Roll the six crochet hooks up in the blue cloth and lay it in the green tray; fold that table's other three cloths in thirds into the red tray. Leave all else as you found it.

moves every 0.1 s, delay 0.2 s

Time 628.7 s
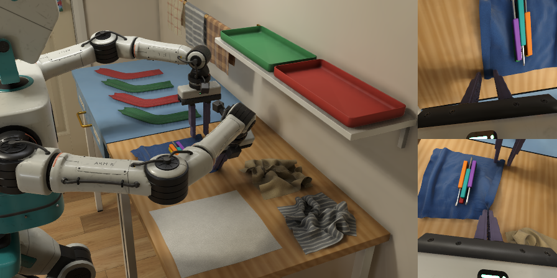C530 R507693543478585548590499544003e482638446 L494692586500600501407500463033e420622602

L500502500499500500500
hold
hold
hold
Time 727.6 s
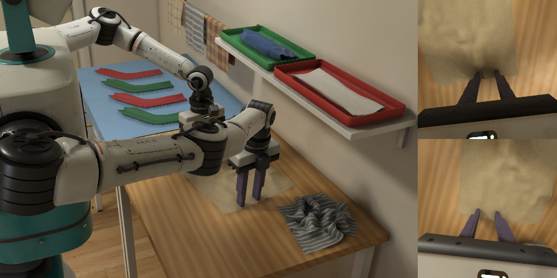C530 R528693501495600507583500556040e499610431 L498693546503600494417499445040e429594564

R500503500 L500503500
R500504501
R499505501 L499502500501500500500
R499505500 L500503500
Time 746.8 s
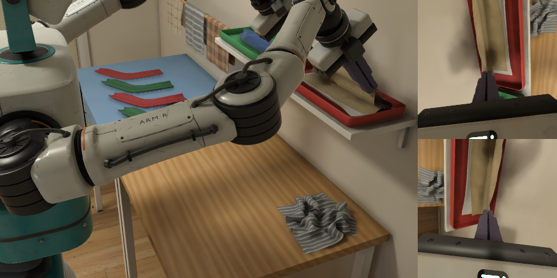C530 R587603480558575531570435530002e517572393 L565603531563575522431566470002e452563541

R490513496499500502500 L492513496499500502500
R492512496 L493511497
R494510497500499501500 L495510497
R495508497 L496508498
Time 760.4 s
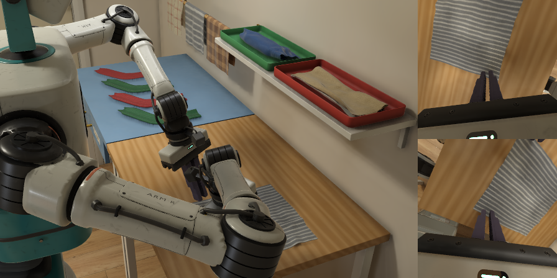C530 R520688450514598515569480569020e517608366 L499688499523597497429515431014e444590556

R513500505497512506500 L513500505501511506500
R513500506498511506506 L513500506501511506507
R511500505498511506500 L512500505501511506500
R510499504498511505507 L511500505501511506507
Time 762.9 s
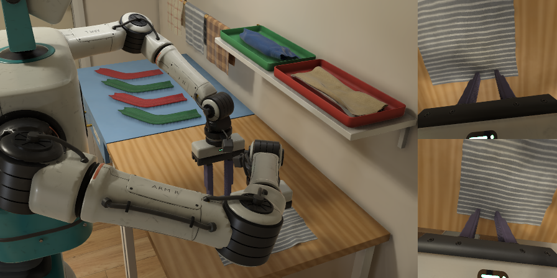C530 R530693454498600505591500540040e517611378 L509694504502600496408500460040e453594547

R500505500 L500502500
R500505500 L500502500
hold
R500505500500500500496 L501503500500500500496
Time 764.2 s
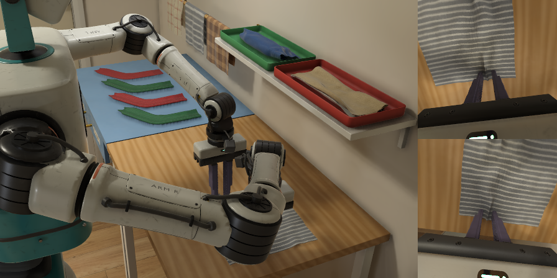C530 R531694455498600505591500540024e517612379 L510694504503600496408501460024e454594546

R503504501500500500496 L503504502500500500496
R503504500
R502504500500500500496 L502503501500500500496
R503504500
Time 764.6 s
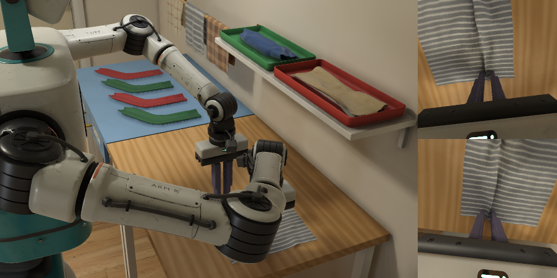C530 R532694455498600505591500540016e517612380 L511694504502600496408500460016e455594546

R503504500500500500497 L502503501499500500497
R503504501 L502503502
R502503501500500500497 L503503502500500499497
R502504501
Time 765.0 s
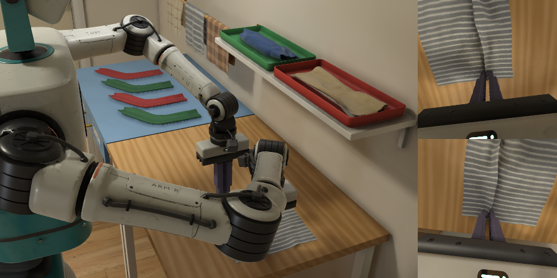C530 R533694455498600504591500540009e517612381 L512694505502600496408500460009e455595546

R503504500500500500495 L502503501500500500495
R503504500 L503503501
R503504500
R502503500 L501503501
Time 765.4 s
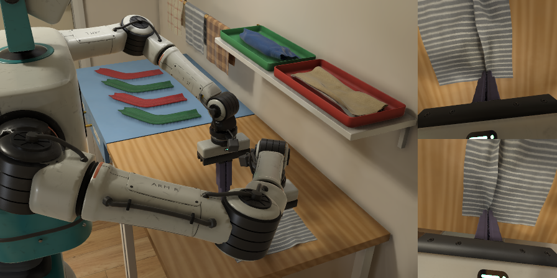C530 R534694456498600504591500540002e517612381 L513694505503600496408501460002e455595546

L501504501
R501504500
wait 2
R500496499 L499495500
R498487499 L498487500
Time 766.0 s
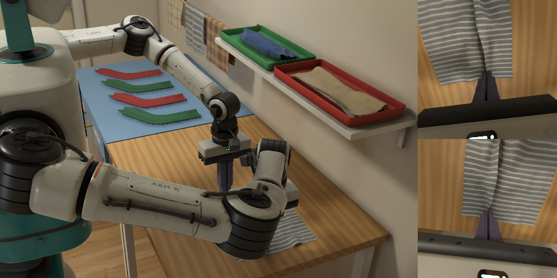C530 R534694456498600504591500540002e517612382 L513694505503600496408501460002e455595545

R497477499 L497477499
R496472498 L495472498
R497471498500501501500 L496471498499500501500
R497472499 L496472499
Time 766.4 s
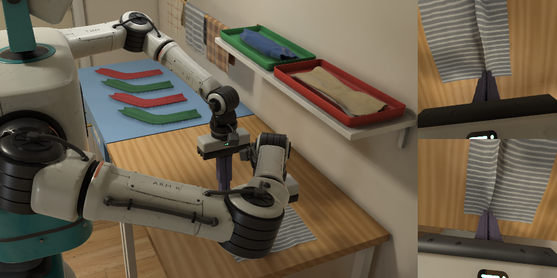C530 R533687455499600505591499540002e518608379 L512687505503600496408501460002e453590548

R497471499501500499500 L496471499500500499500
R496471498501500497500 L496471499501500497500
R497471499501500497500 L497471499502500497500
R498471500501500497500 L497471499502500497500
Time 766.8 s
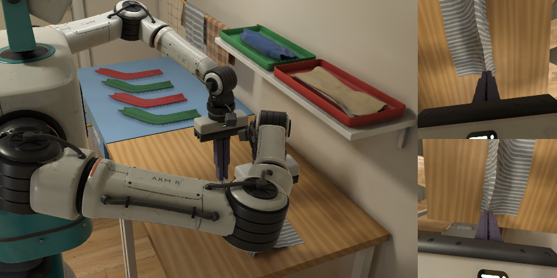C530 R532674455500600506592498540002e519602376 L510674504504600495408502460002e449583551

R498471499501500497500 L497471500501500497500
R497470499501500497500 L497470500501500497500e492483503
R497470499501500497500 L497470499501500498500e493481501
R498470499501500497500 L497470499502500497500
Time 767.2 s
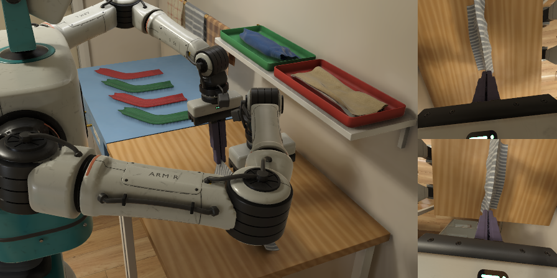C530 R531661454505600508591492540002e520596374 L509661504509600498409508460002e446576552

R498469500502500497500 L497470500502500497500
R498469500502500497500 L498469501501500497500
R501467501501500496500 L501467501501500496500
R503466502501500496500 L503466502502500496500
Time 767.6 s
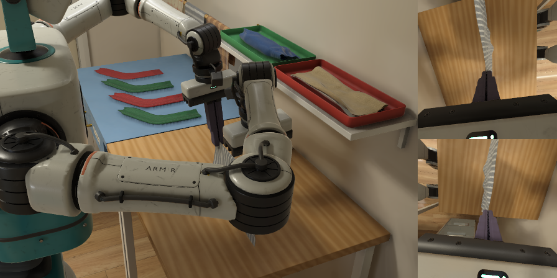C530 R529647454510599511591487539002e520590372 L508647504514599500409513460002e442569553

R504465502502500496500 L504465502502500496500
R505464502502500495500 L505464503502500495500
R506463503502500495500 L506463503503500495500e493482496
R506463504502500495500 L506463504503500495500e494482495
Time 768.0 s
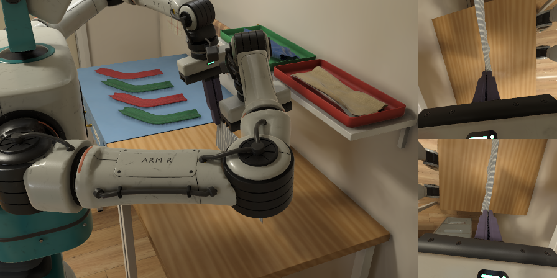C530 R531631455516598513590480539002e519582373 L509631505521598503410520461002e439563553

R507464503502500495500 L507463504502500495500e495485495
R508464504502500495500 L508464504502500495500e495486495
R508463504502500495500 L508464504502500495500
R509463504502500494500 L508463504502500495500
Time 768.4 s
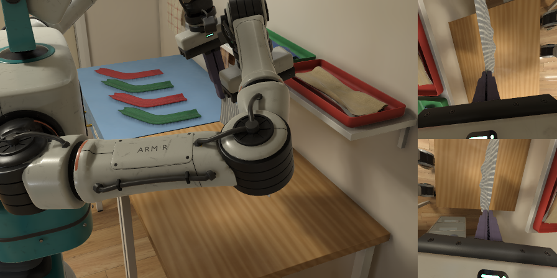C530 R534615456523596516588472538002e518574375 L512615506528596506412528462002e436555551

R509464504502500494500 L509464504502500495500
R510464504502500495500e492474503 L510465504503500495500
R513464505502500495500e490472503 L513464506503500495500
R516464507502500494500e492479506 L516464507503500494500
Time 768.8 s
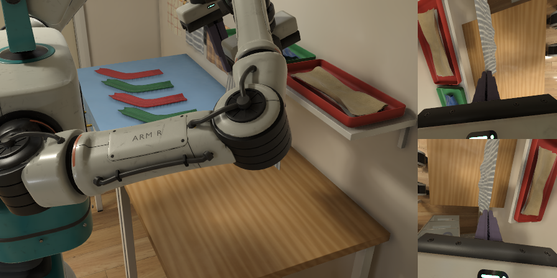C530 R538599458531593519586464537002e516565377 L516598508535593509414536463002e435550548

R519464508503500494500e493482510 L519463508502499494500
R522463508503500494500 L521463509503499494500
R523464508502500493500 L522464510503500494500
R523467509502501493500 L523467510503500493500
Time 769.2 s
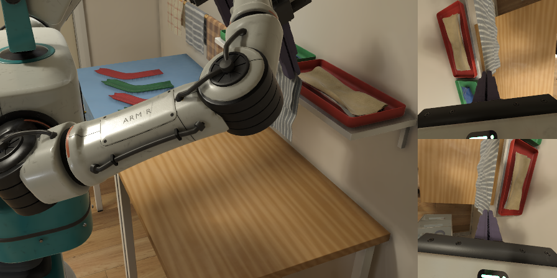C530 R545582461538590523583456536002e512556381 L523582512542590512418544464002e436545543

R522472510503501493500 L522472510503500493500
R522479509503500493500 L522479509503500494500
R521489508502500494500 L521489508502500495500
R521499508502500496500 L521499509502500496500
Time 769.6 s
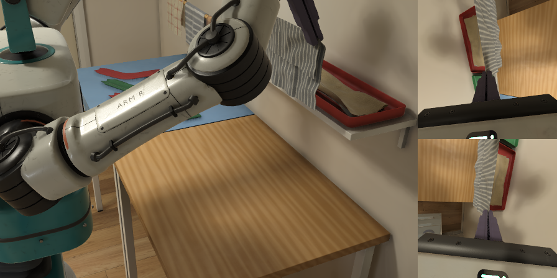C530 R555569466546585526578448534002e509551387 L533568516550585516422552466002e440542537

R521503509502500497500 L521503510502500496500
R521504508501500497500 L521504509501500496500
R521504508501500496500 L520504508501500497500
R520504508502500496500 L519504509502500497500
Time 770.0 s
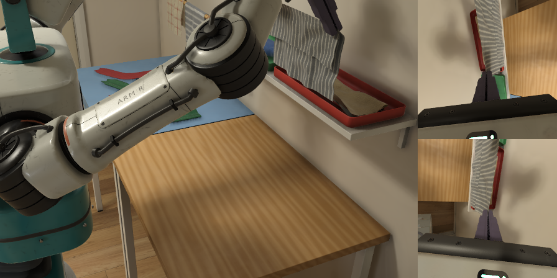C530 R564568470550582528575443532002e509552391 L542568520555582518425557467002e443544535

R519504507502500497500 L518504508502500496500
R517504507501500497500 L517504507501500496500
R513503506501500496500 L514503506501500497500
R511502504501501496500 L511502505501500497500
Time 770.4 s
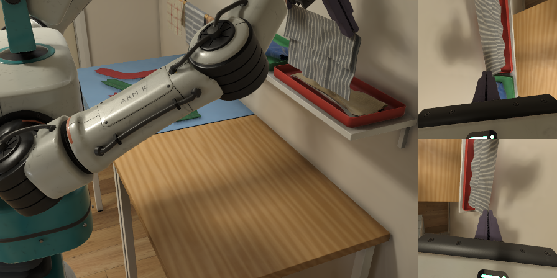C530 R573570473554579530573439531002e510554394 L550569523559579520428562469002e447547534

R506501501 L506501502
R502500501
hold
hold
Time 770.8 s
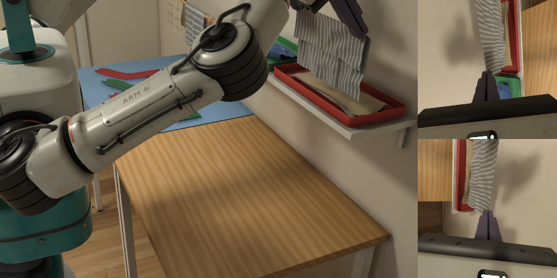C530 R576571475557577530570436530002e510555395 L554570525561577520430564469002e448548534

hold
hold
hold
hold
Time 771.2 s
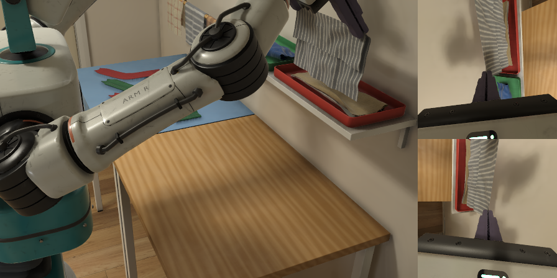C530 R576570475557577530570436530002e510555395 L554570525561577520430564469002e448548534

hold
hold
hold
hold
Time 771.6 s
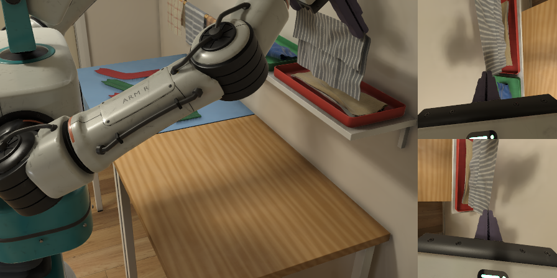C530 R576570475557577530570436530002e510555395 L554570525561577520430564469002e448548534

hold
R501503500 L501503500e498498500
R502507501501499500500 L502507501501499500500
R503509502 L503509502
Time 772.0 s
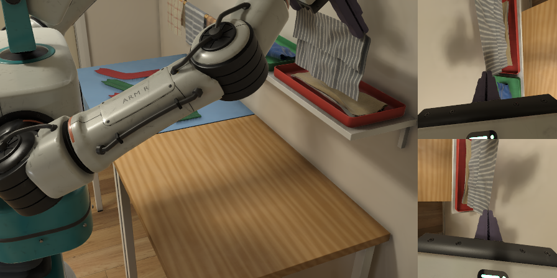C530 R576571475557577530570436530002e510555395 L554570525561577520430564469002e447547534

R504509502 L504510502
R504508503 L504509502
R504507502 L504507502
R504507502 L505507502
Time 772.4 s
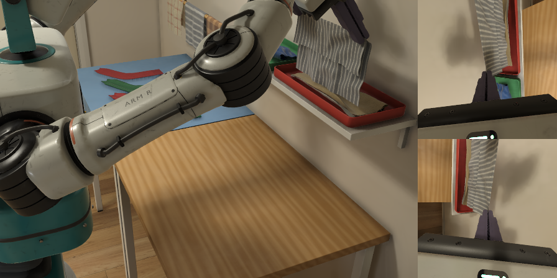C530 R578574476557576531570436530002e512557394 L556574526561577521430564469002e448548534

R505507502 L505507502
R506507503 L506508503500500499500
R508508504 L508508504
R509510504500500499500 L509509504
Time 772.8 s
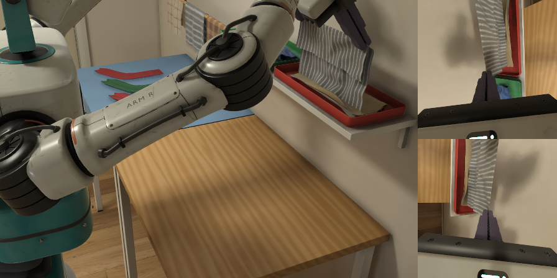C530 R580578477557576531570436530002e512559395 L558578527561577521430564469002e449550535

R510511504 L510510504501500499500
R510510504 L511510504
R510510505 L510510504
R511511505501500499500 L511511505
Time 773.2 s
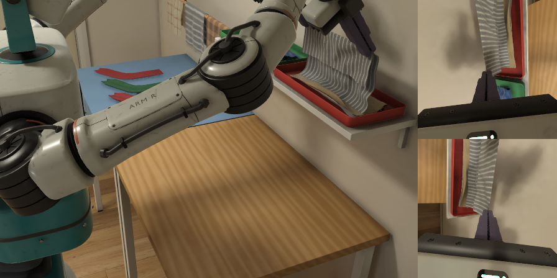C530 R584582479557576531570435530002e513561398 L562582529562576522431565470002e452553534

R512511505 L512511505500500499500
R512510505500500499500 L511511504
R510510505500500499500 L510509505501500499500
R509509504 L510509505
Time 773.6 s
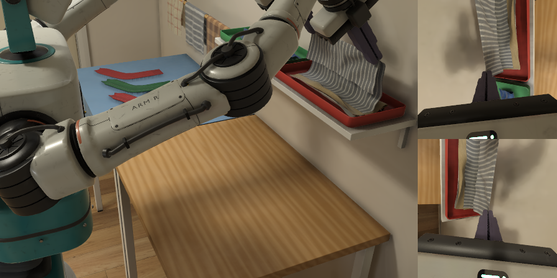C530 R589587481557576532569435530002e513564401 L567587531562575522431566469002e455556533

R509509504500500499500 L510510503500500499500
R509508504 L509508503
R508507503501500499500 L507507504500500499500
R507506503 L506506503
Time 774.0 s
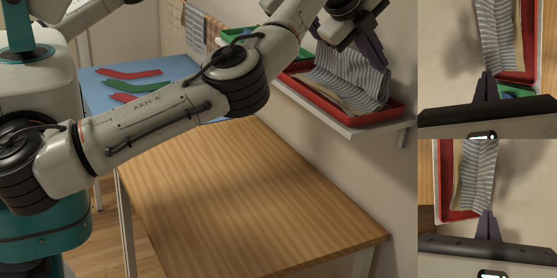C530 R593591483558575532569434530002e513566405 L571591532563575522432566470002e458559531

R506505502 L506505502501500499500
R503503501500500499500
hold
hold
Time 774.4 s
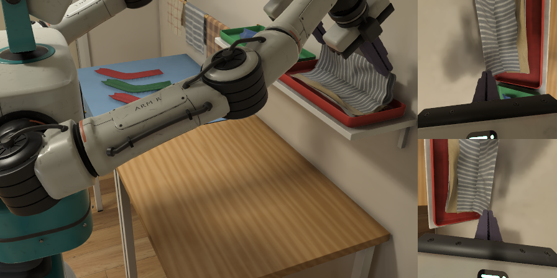C530 R596594484559574532568433530002e513568406 L574594534563574523432567470002e459561530

hold
hold
R502500501 L503500501
R504500502 L505501502
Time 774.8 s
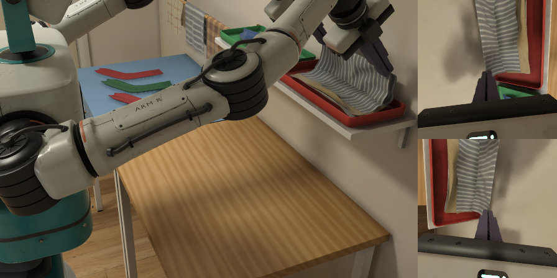C530 R596594484559574532568433530002e513568405 L574593534564574523432567470002e459561530

R506501503499501501500 L506502502499501501500
R505501503 L505502502
R501502501 L501502501
R497503499500500499500 L498503499
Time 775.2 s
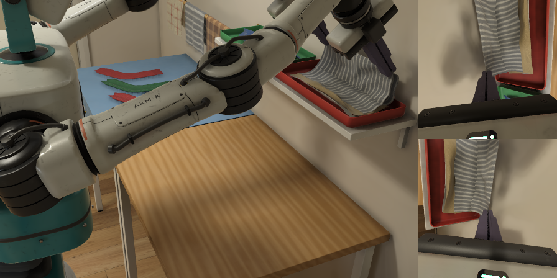C530 R598594485558575531569434530002e510568411 L576594535563575521431566470002e461562527

R495504497 L495504497
R494505497 L494505497
R493506497 L493505497
R493507497500500501500 L492506498
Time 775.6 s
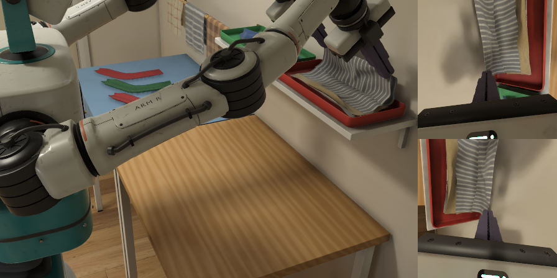C530 R596596484559574531568433530002e513569406 L574596534563575522432567470002e459562531

R493507497 L492507497500500501500
R492507497500500501500 L492507497
R491507496 L492507496499500501500
R492507496500500501500 L492507496499500501500
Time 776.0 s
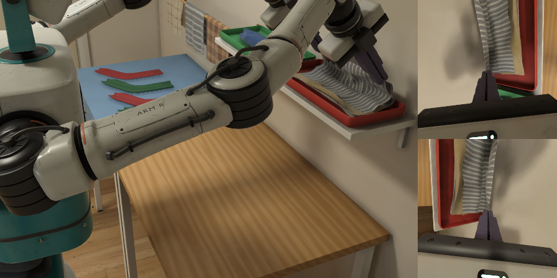C530 R593599483558575531569434530002e515570401 L571599532563575522431566470002e457561535

R492508497 L493508497
R493508497499500501500 L493508498500500501500
R494508498 L493508498
R494508498500500501500 L494508497499500501500
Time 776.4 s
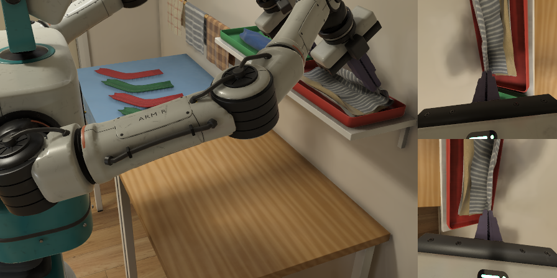C530 R589602481558576531570435530002e516571397 L568602531562576521430565470002e454562537

R494508497500500502500 L494508497
R494508497 L494508497500500501500
R494508498 L494508498500500501500
R493508497 L493508498
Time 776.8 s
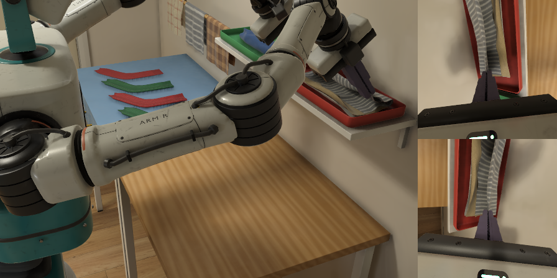C530 R587606480556577530571436530002e517572394 L565606530561577521430564469002e453562540

R493507497499499501500 L493508497
R494507497 L494507497500500501500
R495506498 L495506498
R496505498500500501500 L496505498499500501500
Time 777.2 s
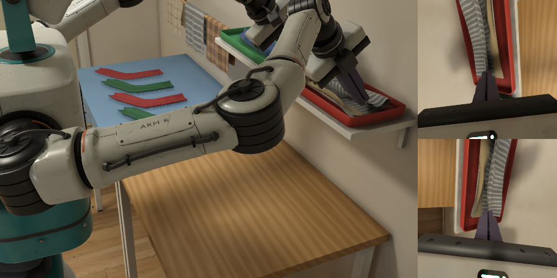C530 R584609479556578530571437531002e518574391 L562609529560577520429563469002e452563542

R497503499 L497502499
hold
L500500500
hold
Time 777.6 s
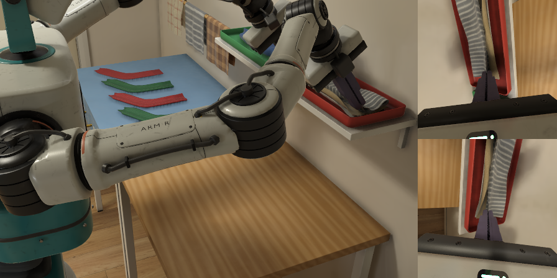C530 R582610478555578530572438531002e518574390 L561610528559578520428562469002e451563542

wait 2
R498501499500501499500 L498501499501500500500
R497502499500501499510 L497502498501500500510
R500500499500500499507 L499500499501500499507
R502498501500500500513 L501498501500500499513
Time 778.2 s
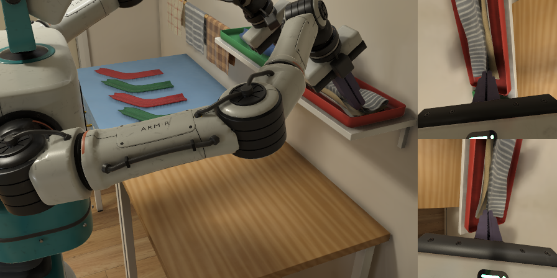C530 R582611478556578530571437531002e518574389 L560611528559578520428563469002e451563543

R503497501500500500500 L502497502
R502497502500500500504 L503497501500500500512
hold
L501500500
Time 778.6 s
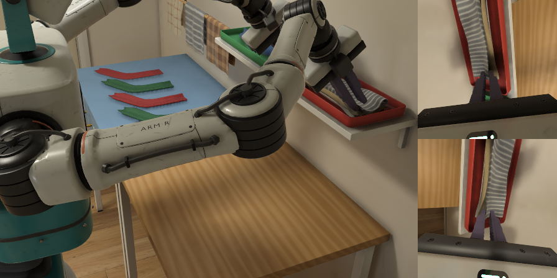C530 R583610478556577530571437531007e518574390 L561610528560577520429563469016e451563542

hold
R500499500 L499499500
R497496498 L496496499
R493493496 L493493498
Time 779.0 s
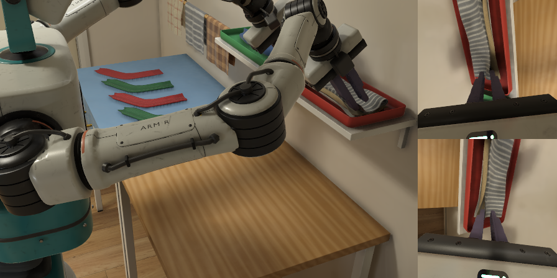C530 R583610478556577530571437531015e518574390 L561610528560577521429563469016e451563542

R490490495500500500503 L490490496
R489487494 L488487495500500500503
R486482492 L485482495e490486502
R483479491500500500503 L482479495
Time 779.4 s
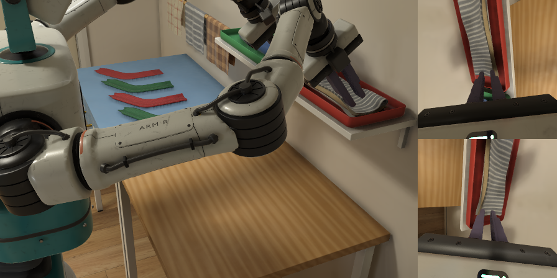C530 R579605476556577530571437531017e518572387 L557605526560577521429564469016e448560544

R483479491 L481478495
R486482492 L484482496
R493489495 L491489498
R497497499
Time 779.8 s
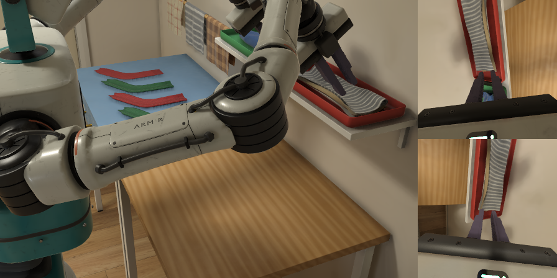C530 R572596472556577530571436530020e517567383 L549596524560577521429564469019e443554545

hold
hold
hold
hold
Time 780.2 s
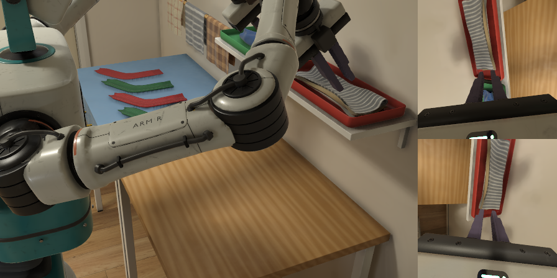C530 R571595472556577530571437531020e516567382 L549595524560577521429563469019e442554545

R492500495499500502517 L491500497499500503517
R482499490498499504533 L480499494498500505534
R475498485498499505500 L472497491498500505500
R471498483498500506540 L467498490498499505540
R470498483498500506540 L466498490498500505527
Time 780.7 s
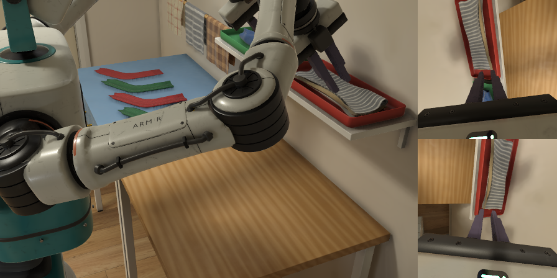C530 R566595469553580529573440532020e516566379 L543595522556580519426559468032e440553547

R470501483498500506540 L467500491498500506521
R472509483498500506525 L470507492497500506500
R474518483497500506518 L473515493497500506511
R475527483497500506500 L473523494497500507500e491503507
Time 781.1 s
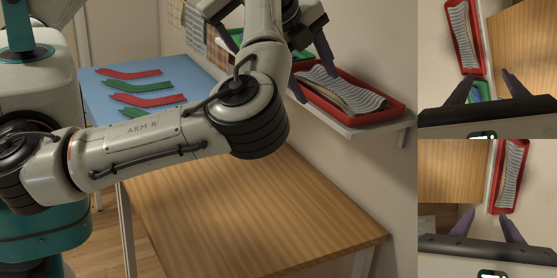C530 R553595461546585527578447534081e515565372 L528595518550585517422553466082e434552550

R475532483497500507512 L473527494497500507512
R475535483497500507500 L473529493498500506500
R475536483497500506512 L473532494498500506512
R477536484497500506500 L476531495497500507500
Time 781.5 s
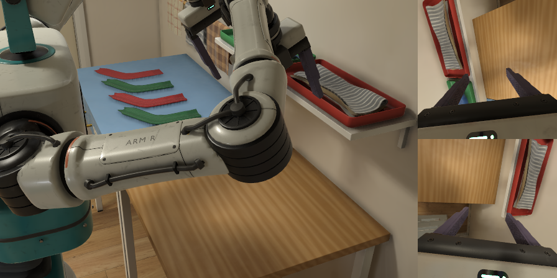C530 R542607453538589523582456536105e516571365 L516605515543590513418544464105e429554554

R479534486497500507511 L478528495497500507511
R483528489497500507500 L481524496497500506500
R487521491498500506500 L486518497498500506500
R492512495 L492510498
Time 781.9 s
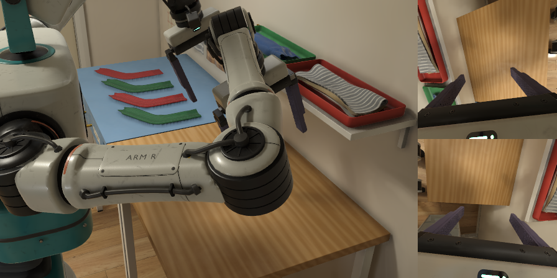C530 R532623446530593519586465538127e516577360 L506618512534594509414535462128e427559557

R497504498499500502500
hold
hold
hold
